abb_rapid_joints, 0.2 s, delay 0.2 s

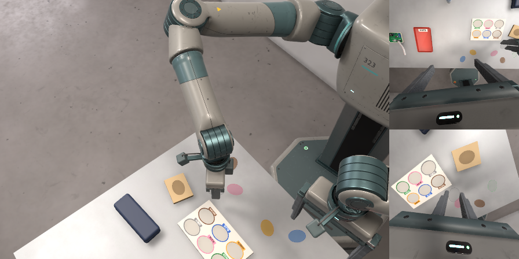R joints 111 35 -117 103 -76 72 -68, 606 -189 68, 0 0 -100, -77 -64 0, 35. L joints 117 26 -95 90 -66 97 -116, 602 114 278, 0 0 -100, 0 -100 0, 128. Torso joints 639. Camera 953 121 1100, -37 -40 -84, -69 72 -5
T_ROB_R: MoveAbsJ [110.9,34.7,-116.8,102.5,-75.8,72.4,-68.4], vmax, fine, tool0;
T_ROB_R: g_MoveTo 35.0;
T_ROB_L: MoveAbsJ [117.4,26.4,-95.1,90.3,-65.6,96.9,-115.7], vmax, fine, tool0;
T_ROB_L: g_MoveTo 128.0;
Set_torso [639.4];

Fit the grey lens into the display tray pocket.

T_ROB_R: MoveAbsJ [112.5,37.9,-120.3,97.2,-74.0,72.3,-46.8], vmax, fine, tool0;
T_ROB_R: g_MoveTo 33.3;
